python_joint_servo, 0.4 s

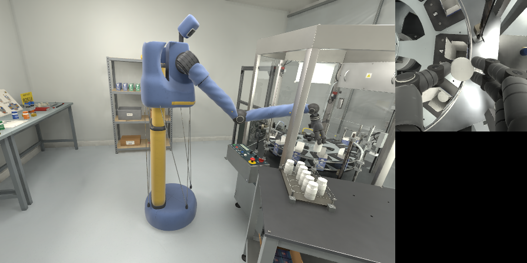R joints 45 9 21 65 31 -82 64, 1034 -601 171, 43 -9 -90, -45 -88 -13, 33, tips 0 -28 176, 15 27 178, -15 28 178. Torso joints 927. Base. Camera -188 -1588 614, 25 91 -32, 97 -24 6
arm.servo_j([0.777, 0.150, 0.371, 1.130, 0.544, -1.428, 1.112])
arm.gripper.move(0.033)
arm.move_thumb(0.000, -0.028, 0.176)
arm.move_index(0.015, 0.027, 0.178)
arm.move_middle(-0.015, 0.028, 0.178)
torso.move(0.927)
base.move(0.000, 0.000, 0.000)

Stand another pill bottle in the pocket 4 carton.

arm.servo_j([0.895, 0.158, 0.386, 0.903, 0.510, -1.306, 1.139])
arm.gripper.move(0.018)
arm.move_thumb(0.000, -0.018, 0.173)
arm.move_index(0.015, 0.021, 0.176)
arm.move_middle(-0.015, 0.019, 0.175)
